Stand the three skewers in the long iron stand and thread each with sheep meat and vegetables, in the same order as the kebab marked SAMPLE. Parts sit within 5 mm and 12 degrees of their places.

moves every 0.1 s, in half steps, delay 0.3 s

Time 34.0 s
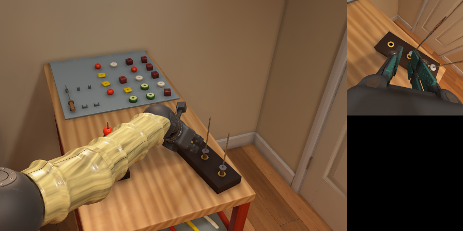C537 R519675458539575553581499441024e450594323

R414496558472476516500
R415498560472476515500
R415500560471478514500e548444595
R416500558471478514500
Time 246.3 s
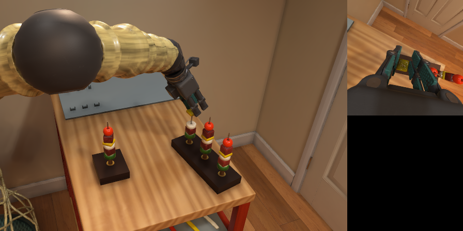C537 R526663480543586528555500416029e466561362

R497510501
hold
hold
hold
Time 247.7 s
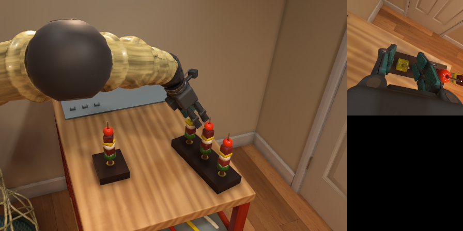C537 R526668480543586528555500416052e467563362

R470414509
R462428541
R455452572
R454474591
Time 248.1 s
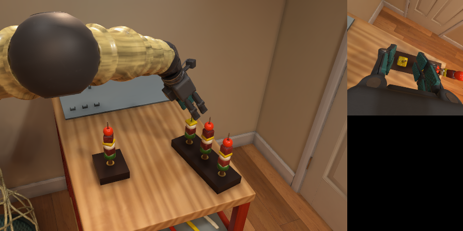C537 R522654479544585529555500416052e461556358

R454490598
R454498598e522478593
R455504598500498500500
R457510599
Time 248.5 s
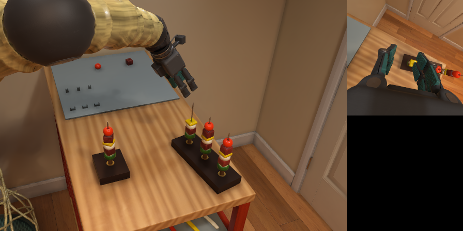C537 R513645494543586528555500416052e463548373

R457514599
R457516599
R458520597
R458520597
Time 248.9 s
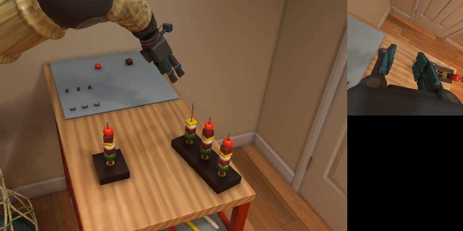C537 R503647515543586528555499417052e467544394

R460522598
R460524598
R461526596500498500500
R461526596
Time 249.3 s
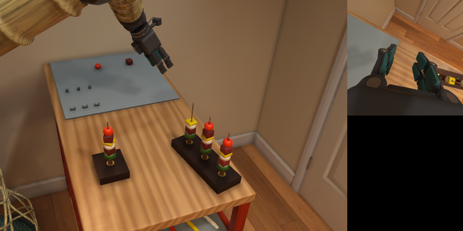C537 R493652539543586528555499417052e469544418

R461526596
R461528596503498499500
R461530596
R463532595
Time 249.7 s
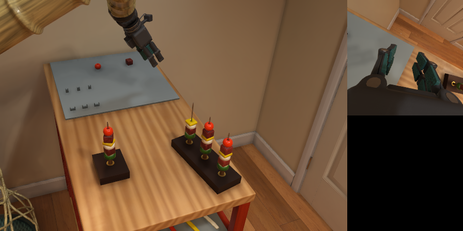C537 R486657558543586528556499417052e468548440

R463532595
R463532595
R463534595
R463536595500498500500
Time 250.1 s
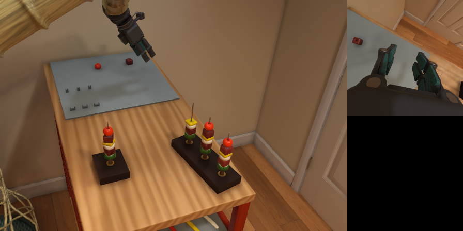C537 R478664578543586529556500417052e465554461

R464538593
R464540593
R466542588
R469542580
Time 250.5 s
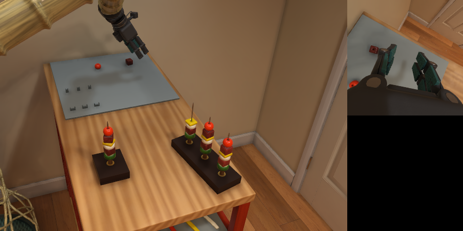C537 R469671599542586529557500418052e459564480

R476538564
R483528541503498499500
R492516519
hold
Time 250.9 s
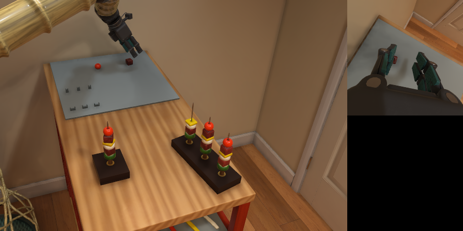C537 R462681617542586528557499418052e452576496

R502500501
hold
hold
R501514498500502500500
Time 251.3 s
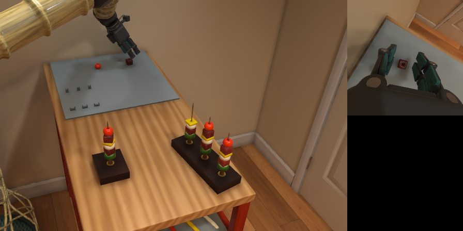C537 R460684621542586530558500418052e451578498

R503528497
R503536499500502500500
R502534501501502498500
R498526499
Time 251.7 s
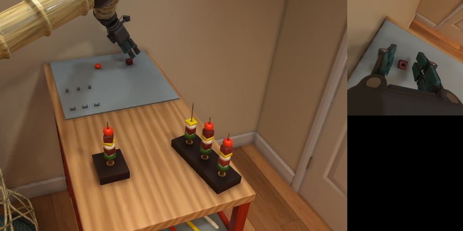C537 R461687621542586529557500418052e451580499

R498514499
R500506500
hold
hold
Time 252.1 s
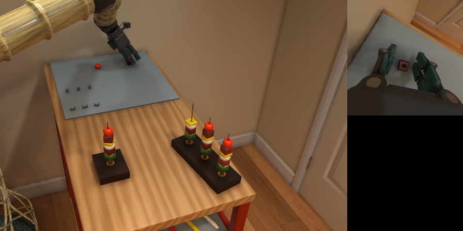C537 R461692621543585529556500417052e451583501

R498500499500500500472
hold
hold
hold
